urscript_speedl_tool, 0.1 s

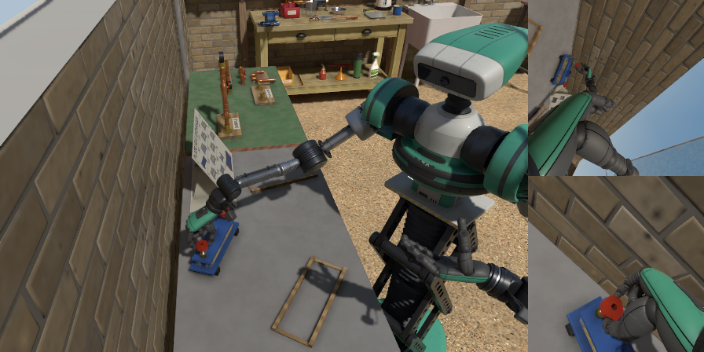R -217 905 899, -1 100 0, -96 -1 -29, 21, tips 15 22 125, 15 71 126, 7 44 64, -10 43 57, -22 41 52. L 337 580 596, -45 -77 46, 84 -54 -8, 96, tips 15 12 123, 21 -106 124, 4 -106 125, -13 -107 122, -28 -104 102. Base. Camera 1028, -1 58 81, 100 2 0

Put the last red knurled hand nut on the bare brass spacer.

speedl(in_tool([0.000, 0.001, 0.013, 0.00, 0.00, 0.00]), a=5) # right
rq_move(240) # right
set_thumb([0.000, 0.000, 0.000]) # right
set_index([0.000, 0.000, 0.000]) # right
set_middle([0.000, 0.000, 0.000]) # right
set_ring([0.000, 0.000, 0.000]) # right
set_little([0.000, 0.000, 0.000]) # right
speedl(in_tool([0.000, 0.000, 0.000, 0.00, 0.00, 0.00]), a=5) # left
rq_move(0) # left
set_thumb([0.000, 0.000, 0.000]) # left
set_index([0.000, 0.000, 0.000]) # left
set_middle([0.000, 0.000, 0.000]) # left
set_ring([0.000, 0.000, 0.000]) # left
set_little([0.000, 0.000, 0.000]) # left
set_base([0.000, 0.000, 0.00])
